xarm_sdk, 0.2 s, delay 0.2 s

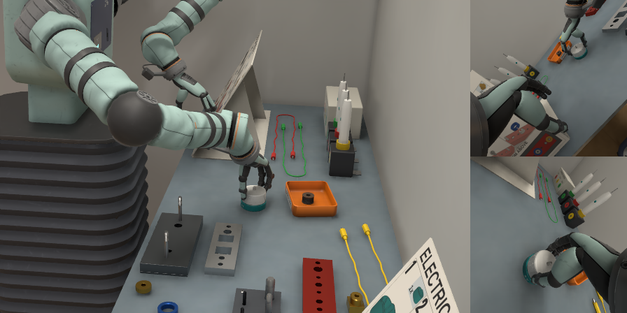R 452 -130 37, -1 0 -100, 63 77 -1, 45, tips 14 9 104, 17 67 105, 3 67 105. L 292 60 135, 0 0 -100, -99 14 0, 60, tips 13 -3 105, 18 -76 106, 4 -75 105. Base. Camera 466 -1408 672, -4 92 -40, 100 6 3
right.set_servo_cartesian([452.3, -130.1, 37.1, -179.5, -0.4, 140.7])
right.set_gripper_position(479)
right.move_thumb(13.7, 8.7, 104.4)
right.move_index(17.4, 66.5, 105.0)
right.move_middle(2.7, 67.1, 104.6)
left.set_servo_cartesian([292.3, 59.7, 135.0, 179.8, 0.1, -98.2])
left.set_gripper_position(637)
left.move_thumb(12.6, -2.7, 104.8)
left.move_index(17.9, -75.8, 105.8)
left.move_middle(3.8, -75.5, 105.4)
base.move(0.0, 0.0, 0.0)

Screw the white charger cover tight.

right.set_servo_cartesian([454.4, -130.2, 25.7, -179.9, 0.0, 91.4])
right.set_gripper_position(316)
right.move_thumb(17.1, 50.4, 90.5)
right.move_index(16.8, 40.8, 98.5)
right.move_middle(3.4, 52.4, 101.3)
left.set_servo_cartesian([292.5, 59.5, 134.9, 179.7, 0.1, -98.2])
left.set_gripper_position(636)
left.move_index(17.9, -76.0, 105.8)
left.move_middle(3.8, -75.7, 105.5)
base.move(0.1, -0.1, 0.0)
